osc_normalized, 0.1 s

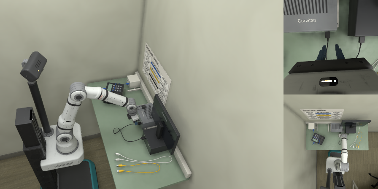R 574 -7 96, 23 4 -97, 12 -99 -1, 30. Base. Camera 187 -1031 1458, 27 66 -70, 96 -28 10

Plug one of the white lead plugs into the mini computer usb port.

[-0.028, -0.034, -0.006, 0.016, -0.003, 0.117, 0.46, 0.000, 0.000, 0.000]
